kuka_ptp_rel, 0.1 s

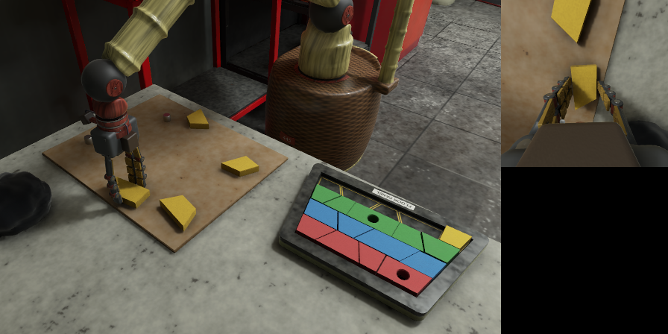R joints 6 41 22 62 0 54 -108, 763 -70 40, 1 0 -100, 97 22 1, 57. Torso joints 103. Base. Camera 1138 609 709, -60 -49 -64, -65 76 2

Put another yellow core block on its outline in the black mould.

GRIP(44.6)
